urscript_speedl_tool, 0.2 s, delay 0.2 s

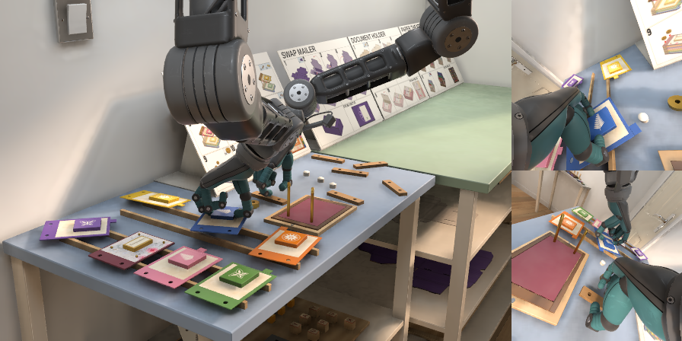R 43 481 1278, 0 100 0, -65 0 -76, 17, tips 17 25 106, 17 69 107, 6 44 74, -10 40 66. L -62 466 1108, 0 100 0, 98 0 -21, 24, tips 17 -19 106, 17 -74 108, 6 -44 68, -10 -40 61. Base. Camera 496, 0 32 95, 100 0 0

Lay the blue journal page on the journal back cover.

speedl(in_tool([0.000, 0.000, 0.000, 0.00, 0.00, 0.00]), a=5) # right
rq_move(211) # right
set_thumb([0.000, 0.000, 0.000]) # right
set_index([0.000, 0.000, 0.000]) # right
set_middle([0.000, 0.000, 0.000]) # right
set_ring([0.000, 0.000, 0.000]) # right
speedl(in_tool([0.100, 0.122, -0.122, 0.00, 0.00, 0.31]), a=5) # left
rq_move(230) # left
set_thumb([0.000, 0.000, 0.000]) # left
set_index([0.000, 0.000, 0.000]) # left
set_middle([0.000, 0.000, -0.005]) # left
set_ring([0.000, -0.003, -0.006]) # left
set_base([0.000, 0.000, 0.00])
